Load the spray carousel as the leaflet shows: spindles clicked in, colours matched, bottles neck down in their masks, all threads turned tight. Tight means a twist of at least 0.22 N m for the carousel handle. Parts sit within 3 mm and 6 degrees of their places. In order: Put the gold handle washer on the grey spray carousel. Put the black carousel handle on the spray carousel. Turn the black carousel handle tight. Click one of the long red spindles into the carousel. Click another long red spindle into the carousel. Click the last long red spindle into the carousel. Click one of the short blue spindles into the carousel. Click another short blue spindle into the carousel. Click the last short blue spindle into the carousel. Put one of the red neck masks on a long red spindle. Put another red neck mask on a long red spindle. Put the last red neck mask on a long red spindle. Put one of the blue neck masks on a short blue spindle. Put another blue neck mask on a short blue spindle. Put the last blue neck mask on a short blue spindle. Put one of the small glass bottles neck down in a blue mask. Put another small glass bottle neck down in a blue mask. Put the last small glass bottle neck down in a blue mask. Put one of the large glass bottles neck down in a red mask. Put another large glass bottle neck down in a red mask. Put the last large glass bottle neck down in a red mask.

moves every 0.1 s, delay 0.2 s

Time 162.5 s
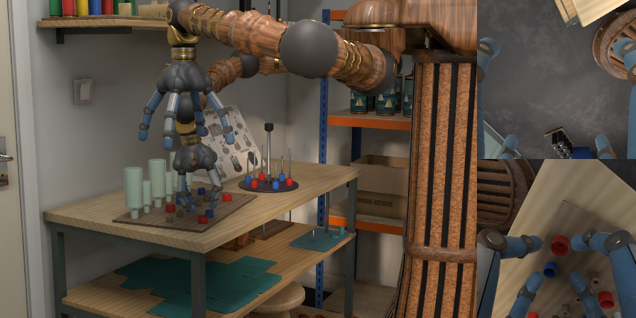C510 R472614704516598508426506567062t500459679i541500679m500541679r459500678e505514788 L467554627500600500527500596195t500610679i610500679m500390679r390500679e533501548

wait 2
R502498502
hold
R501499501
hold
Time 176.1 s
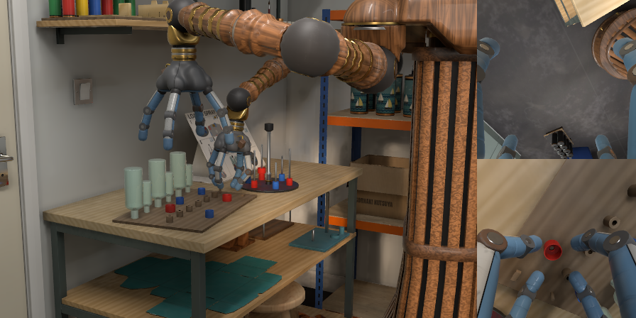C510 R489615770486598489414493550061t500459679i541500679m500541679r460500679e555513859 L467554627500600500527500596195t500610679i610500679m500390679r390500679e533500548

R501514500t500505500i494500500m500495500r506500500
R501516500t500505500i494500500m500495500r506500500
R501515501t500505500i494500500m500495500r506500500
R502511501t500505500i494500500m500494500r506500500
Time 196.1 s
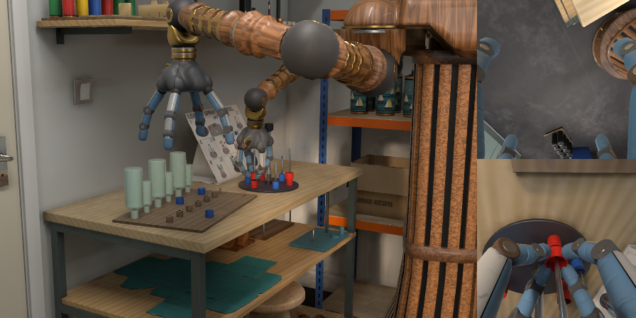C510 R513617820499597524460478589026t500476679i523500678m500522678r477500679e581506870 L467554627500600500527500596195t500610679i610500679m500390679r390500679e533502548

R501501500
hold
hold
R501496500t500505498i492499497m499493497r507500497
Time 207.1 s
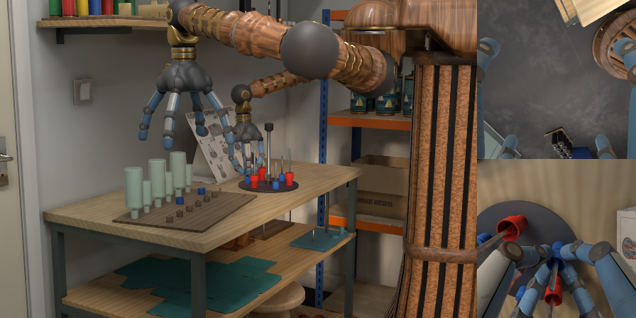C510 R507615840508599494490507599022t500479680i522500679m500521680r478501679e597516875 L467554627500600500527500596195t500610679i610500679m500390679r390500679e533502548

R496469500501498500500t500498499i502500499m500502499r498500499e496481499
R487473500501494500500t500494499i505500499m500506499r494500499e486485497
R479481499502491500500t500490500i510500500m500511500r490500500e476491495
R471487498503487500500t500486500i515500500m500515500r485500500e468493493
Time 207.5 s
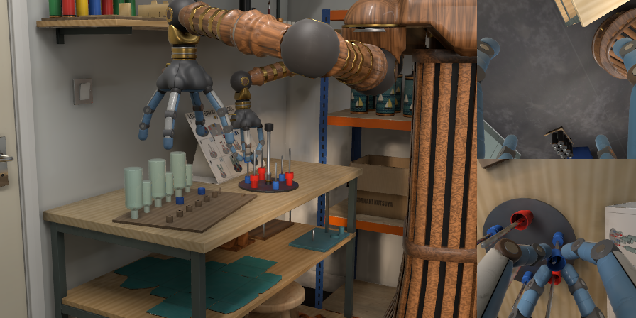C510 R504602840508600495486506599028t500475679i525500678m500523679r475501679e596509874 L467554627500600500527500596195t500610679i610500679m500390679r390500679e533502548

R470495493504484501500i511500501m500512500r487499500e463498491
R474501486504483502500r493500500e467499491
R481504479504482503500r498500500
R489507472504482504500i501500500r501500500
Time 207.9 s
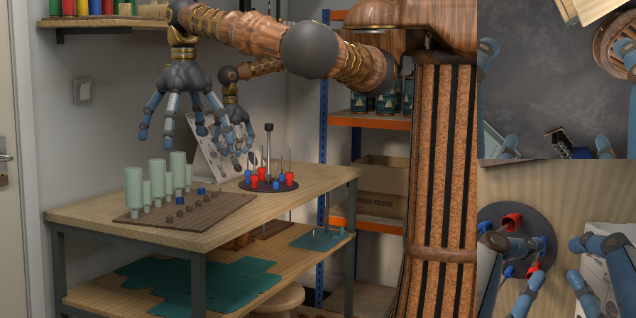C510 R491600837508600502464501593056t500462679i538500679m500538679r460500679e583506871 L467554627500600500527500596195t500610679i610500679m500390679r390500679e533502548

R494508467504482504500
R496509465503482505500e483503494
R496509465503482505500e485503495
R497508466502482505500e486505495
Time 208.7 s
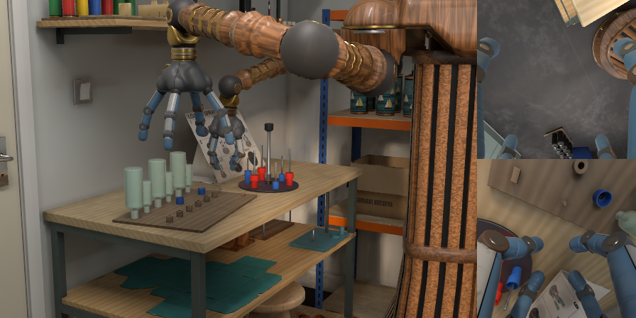C510 R485607809491599511421486560057t500461679i538500679m500539679r461500679e570509866 L467554627500600500527500596195t500610679i610500679m500390679r390500679e533502548

R502503469501482505500e490502496
R498504471500482505500e489503495
R493504476499482505500e490505495
R484507485499482504500
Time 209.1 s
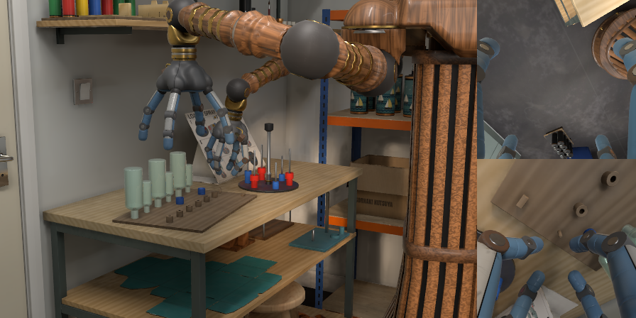C510 R485608795480598508409479536057t500461679i538500679m500539679r461500679e565510864 L467553627500600500527500596195t500610679i610500679m500390679r390500679e533501548

R474509494500482502500
R468512502500484501500
R467510507500487500500
R475507507500490500500e488504493
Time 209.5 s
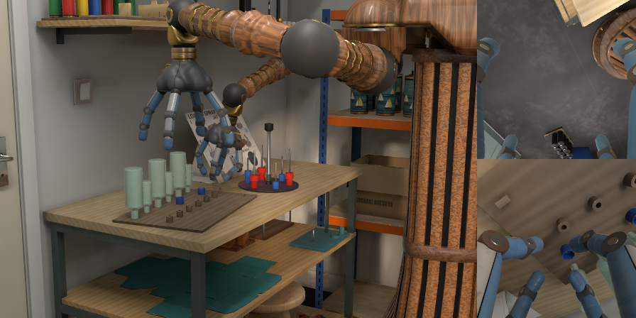C510 R474612791476597502404476510057t500461679i539500679m500539679r461500679e560513862 L467554627500600500527500596195t500610679i610500679m500390679r390500679e533501548

R485504505500494501500
R494501502
hold
hold
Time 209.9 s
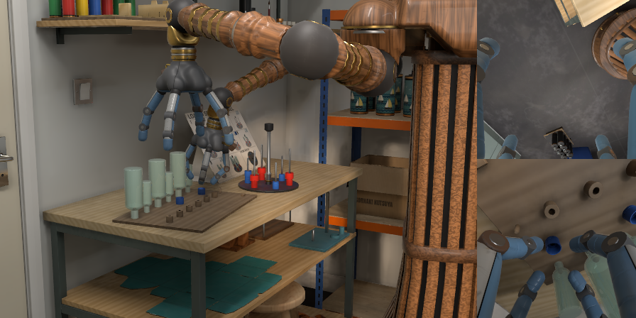C510 R466615793476597500403476500057t500461679i539500679m500539679r461500679e557514860 L467554627500600500527500596195t500610679i610500679m500390679r390500679e533502548

hold
R501502501t500503500i497500500m500498500r502500500
R501506501t500505500i495500500m500495500r504500500
R501510501t500505500i495500500r504500500
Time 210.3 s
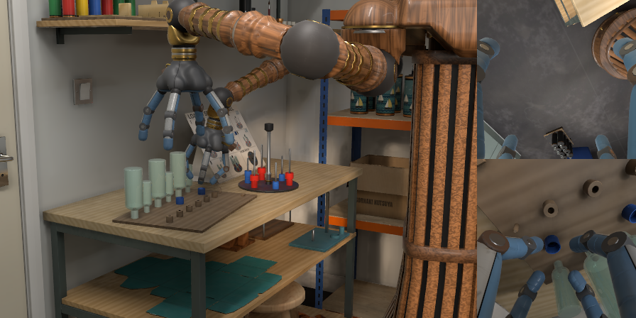C510 R466615793476597500403476501057t500462679i538500679m500538679r461500679e557514860 L467554627500600500527500596195t500610679i610500679m500390679r390500679e533502548

R501514500t500505500i495500500m500495500r505500500
R501516500t500505500i495500500m500495500r505500500
R501515500t500505500i495500500m500495500r505500500e497510498
R501510501500499500500t500505500i495500500m500495500r505500500e497506498
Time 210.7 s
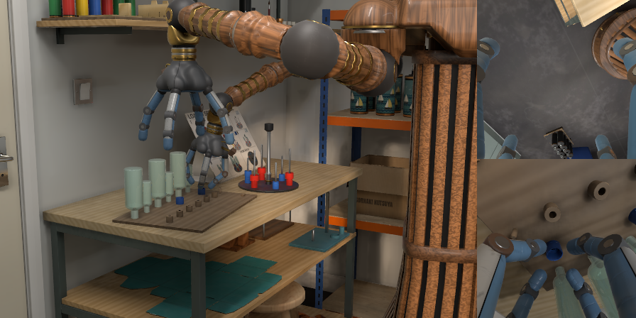C510 R466621793476597500403476501044t500469679i532500679m500532679r467500679e556519860 L467554627500600500527500596195t500610679i610500679m500390679r390500679e533502548

R502506501t500505500i494500500m500495500r505500500e497504498
Rt500505500i494500500m500495500r505500500e497502498
R501501500t500505500i494500500m500495500r505500500
Rt500505500i494500500m500495500r505500500
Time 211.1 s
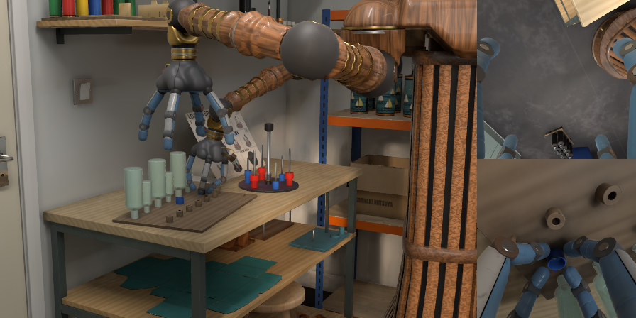C510 R466624793476597500403476500032t500475679i526500679m500527679r472500679e556520859 L467554627500600500527500596195t500610679i610500679m500390679r390500679e533502548

Rt500505500i494500500m500495500r505500500
Rt500499500i494500500m500499500r505500500
Rt500499500i499500499r505500500
Rt500503498i495500497m500495497r503500498
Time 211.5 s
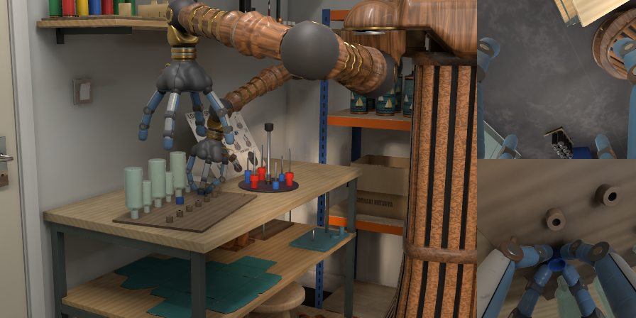C510 R466624793476597500403476500025t500479679i521500680m500524680r477500679e556520859 L467554627500600500527500596195t500610679i610500679m500390679r390500679e533502548

Rt500508497i489500494m500489495r508500495
Rt500511495i484500492m500485493r513500492
Rt500508497i487500494m500488495r510500495
R501499501t500509496i486500493m500487494r512500494
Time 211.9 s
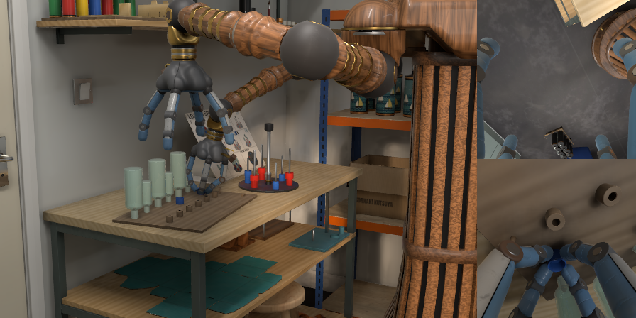C510 R466625793476597500403476500022t500480679i520500679m500522679r479500678e556520859 L467554627500600500527500596195t500610679i610500679m500390679r390500679e533502548

R501496501t500507496i488499494m500489495r510500495
R503492500
R509486497
R516482495
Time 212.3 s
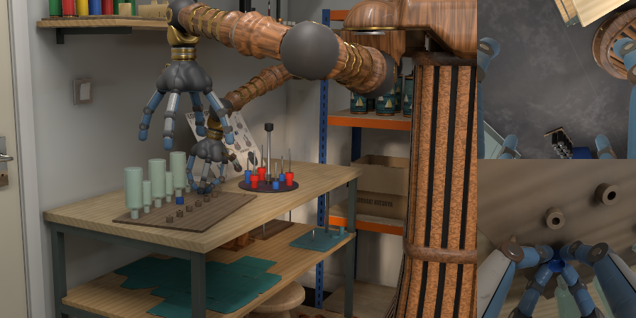C510 R466623793476597500403476500022t500480679i520500679m500522679r479500678e556519859 L467554627500600500527500596195t500610679i610500679m500390679r390500679e533502548

R526480492e509486505
R534479489500501500500e514484508
R540478492499501498500e517484509 Le498498501
R544478496498502495500t500509496i486499493m500487494r512501494e522485511
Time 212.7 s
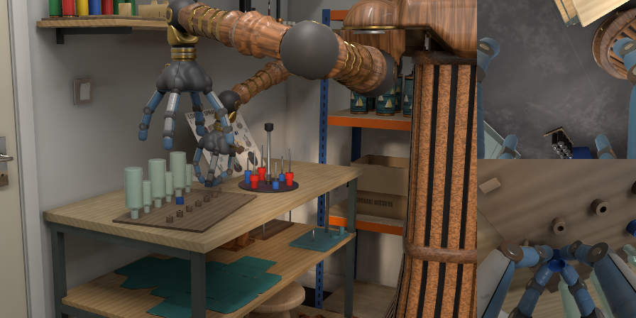C510 R476615789475597500403475501022t500480679i520500679m500522679r479500678e561513862 L467554627500600500527500596195t500610679i610500679m500390679r390500679e533502548

R544475503497503494500t500510495i484499492m500486493r513501493e526481511
R545476509496503492500t500511495i483499491r514501493e530481511
R543473512495503491500e534480511
R542473514495503490500e535483510
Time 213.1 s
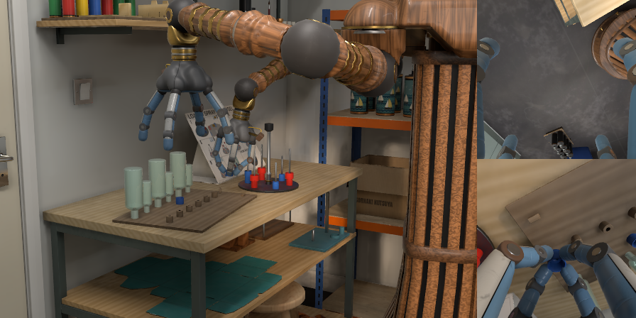C510 R496604790483598497402483505022t500480679i519500679m500521679r479500678e573505868 L467554627500600500527500596195t500610679i610500679m500390679r390500679e533501548

R543474516495504491500e540483509
R542474518495504492500
R541476521496504493500
R540478525496503494500
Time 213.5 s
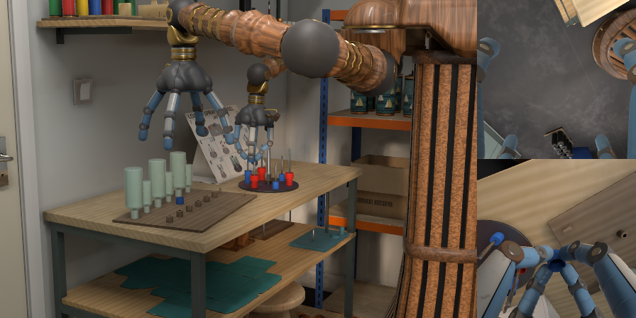C510 R514593797494599491401495511022t500480679i519500679m500522679r479500678e592497872 L467554627500600500527500596195t500610679i610500679m500390679r390500679e533501548

R539481529497503496500e555489503
R539482532498504497500e557488499
R539482534498504497500e558490496
R538483534498503498500e559494493
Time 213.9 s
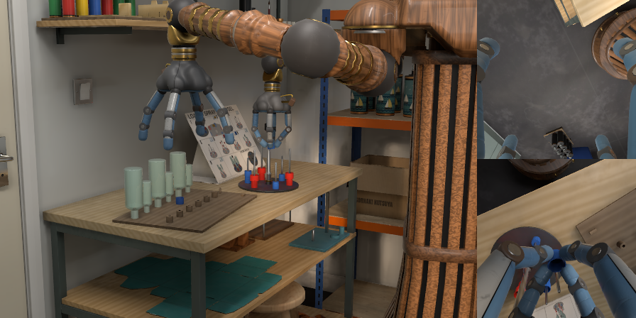C510 R531584809499599487401501517022t500480679i519500679m500522679r479500678e617492873 L467553627500600500527500596195t500610679i610500679m500390679r390500679e533501548

R536483533498503498500e556494490
R534485533499504499500e551495487
R526492533501505501500e542497487
R517501533503506503500
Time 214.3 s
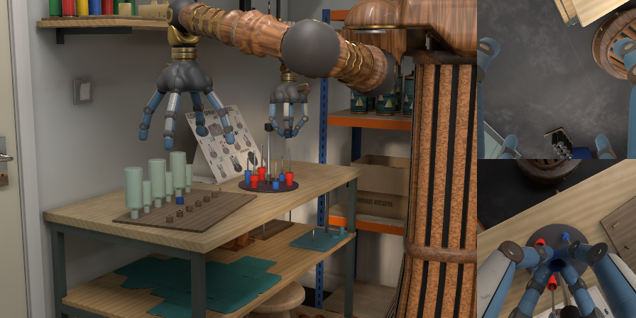C510 R547577823499599485402503522022t500480679i519500679m500522679r479500678e644489869 L467553627500600500527500596195t500610679i610500679m500390679r390500679e533501548

R504512533506507505500
R493521532509508507500t500510495i485499492m500488494r513500493
R485528530510508509500t500511494i484499491m500486493r515500492
R483531528511508510500e500518504
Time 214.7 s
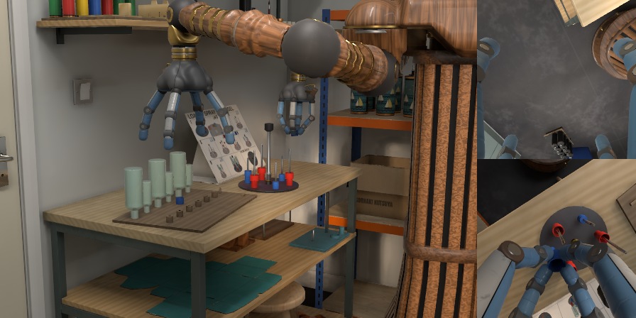C510 R549581838491599493405494532022t500480679i519500679m500522679r479500678e655492866 L467553627500600500527500596195t500610679i610500679m500390679r390500679e533501548

R485530522510507508500e495516505
R489526515508505506500
R494520509505503504500
R497513504503501503500
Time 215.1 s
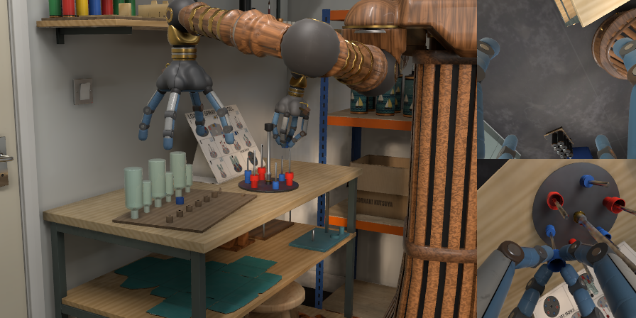C510 R542595848480598507410479539021t500480679i519500679m500522679r479500678e654500868 L467554627500600500527500596195t500610679i610500679m500390679r390500679e533501548

R499507501
Rt500509495i486498493m501489495r512500494
Rt500508496i488498494m501491496r510500495
R501499499
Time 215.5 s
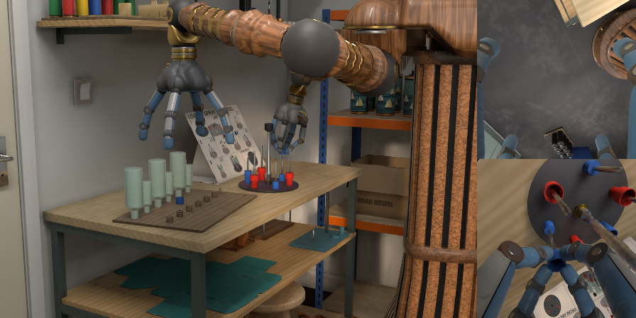C510 R541598850478597509411476539022t500480679i519500679m500522679r479500678e654504868 L467553627500600500527500596195t500610679i610500679m500390679r390500679e533501548

Ri488499494m500491496
R501501499r510499495
R501502499500501500500
R501506498
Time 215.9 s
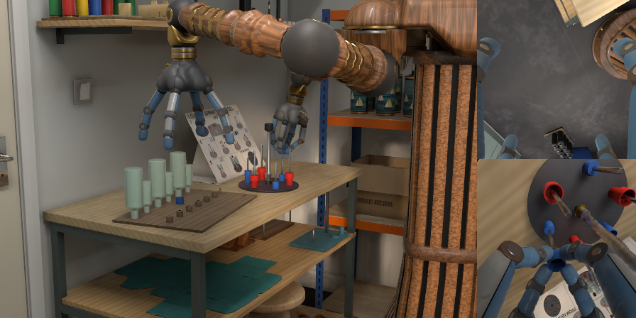C510 R541599850478597510411476539022t500480679i520499679m500522679r479500678e654504868 L467553627500600500527500596195t500610679i610500679m500390679r390500679e533501548

R501510499
R501517499
R501523500e496515503
R501528500e493518503
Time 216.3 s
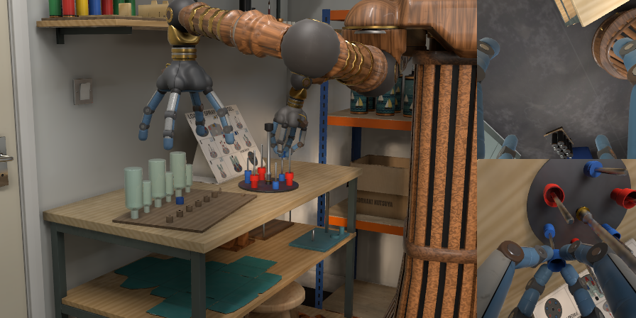C510 R541603849478597510412476540022t500480679i520500679m500522679r479500678e654508869 L467553627500600500527500596195t500610679i610500679m500390679r390500679e533501548

R501528499t500509495i486499493m500489495r512500494e496518503
R501523499t500510495i485499492m500488494r513500493
R501516499t500511494i483499491m500486493r515500492
R501510500
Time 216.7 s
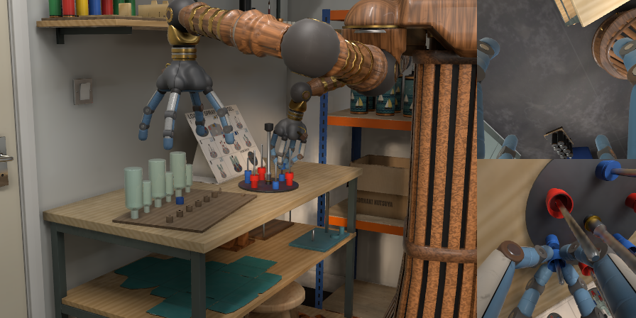C510 R541615849478597509412476540022t500480679i520500679m500522679r479500678e652515870 L467553627500600500527500596195t500610679i610500679m500390679r390500679e533501548

R501505500t500508496i488498494m500491496r510499495
hold
Rm500490496r511499495
Rt500510495i486498492m500488494r512499494
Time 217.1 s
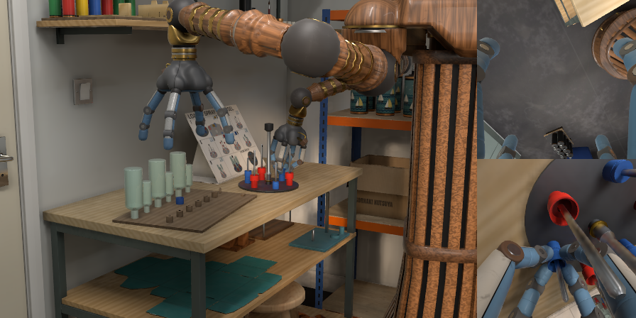C510 R541618849478597510412476540022t500480679i520500679m500522679r479500678e652518870 L467553627500600500527500596195t500610679i610500679m500390679r390500679e533501548

Rt500511494i484498491m500487493r514499492
Rt500508496i487499494m500489495r511500495
R501496500t500503499i496500499m500497499r504500499
R501491500t500499500i501500500m500501500r499500500
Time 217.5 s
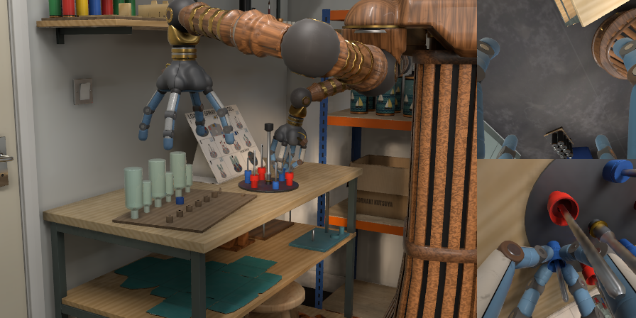C510 R541618849478597510412476540022t500480679i519500679m500522679r479500678e652518870 L467554627500600500527500596195t500610679i610500679m500390679r390500679e533501548

R501484499t500499500i501500500m500502500r499500500
R501477499t500498499i502500499r498500499
R501471501t500498500i502500500m500502500r498500500
R501469504500499500500t500494500i507500499m500505500r494500500e503474498
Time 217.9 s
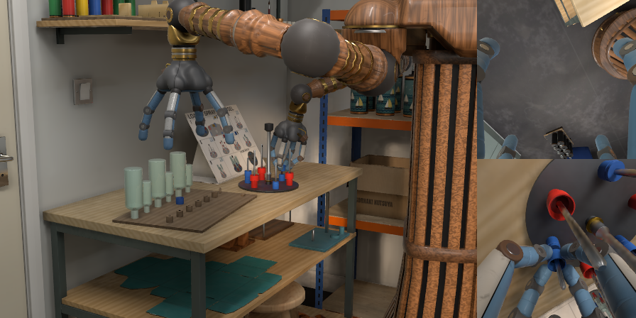C510 R541612849478597510412476540026t500478679i522500680m500524679r477500679e653513869 L467553627500600500527500596195t500610679i610500679m500390679r390500679e533501548

R501470512499498500500t500490500i512500499m500510500r489500500
R500473521499497500500t500486500i516500500m500514500r485500500
R495477528499497501500t500489500i512500500m500511500r490500500
R487479530499497501500
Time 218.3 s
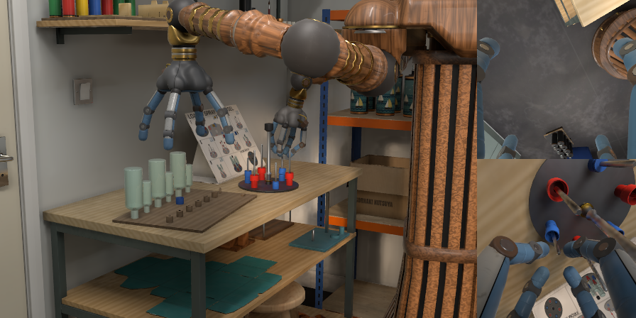C510 R541599854478597509411476538045t500468679i532500679m500533679r467500679e656503868 L467554627500600500527500596195t500610679i610500679m500390679r390500679e533501548

R477478526500497500500
R468478519500497500500e469489509
R461481508500498500500e461491511
R458484498501498500500e456494511
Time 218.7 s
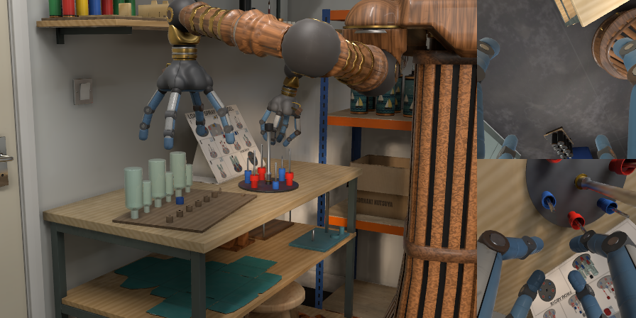C510 R531590865477597506409476534058t500461679i539500679m500539679r462500679e649499869 L467553627500600500527500596195t500610679i610500679m500390679r390500679e533501548

R456489488501498499500e449494510
R456494481501498499500e446496508
R457497475501497500500e448500506
R461499471501497500500e452501504
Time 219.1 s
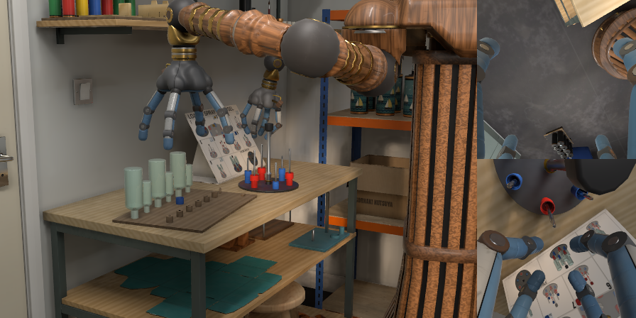C510 R512585861479597506408478531058t500461679i539500679m500539679r462500679e628496873 L467554627500600500527500596195t500610679i610500679m500390679r390500679e533501548

R467503466501497500500e455503502
R473507461501497500500e458503500
R479510456502497501500e462504499
R483511453502497502500e462505497
